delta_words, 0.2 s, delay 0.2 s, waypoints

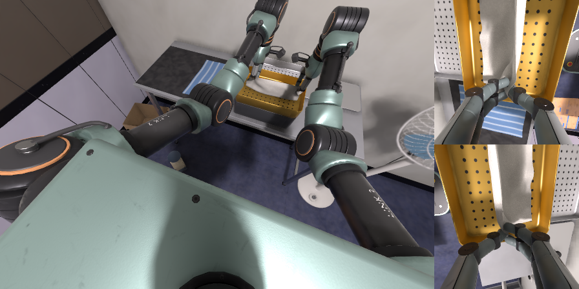R 339 423 478, 7 98 16, 37 -18 91, 0, tips 0 -7 145, 12 3 146, -12 4 145. L 163 422 552, 6 99 14, -37 15 -91, 0, tips 0 8 146, 12 -4 147, -12 -3 147. Base. Camera 1393, 0 89 45, 100 0 0

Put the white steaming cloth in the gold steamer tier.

R left 14 down 42 near 35 tipnear 4 tipleft 2t500527483i500479488m500481489 L left 14 down 43 near 35 tipnear 8 tipleft 3t500470481i500524487m500522488 B500500500
